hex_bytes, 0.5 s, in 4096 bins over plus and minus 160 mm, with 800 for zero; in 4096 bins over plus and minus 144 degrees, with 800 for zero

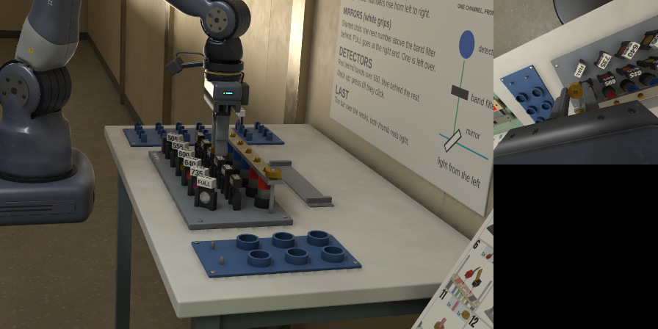R -25 371 1313, 0 100 -1, -19 1 98, 27. Base. Camera 505, 2 29 96, 100 -6 0

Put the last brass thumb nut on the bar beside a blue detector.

6BDD297F67FF7F74F7FE5800800800
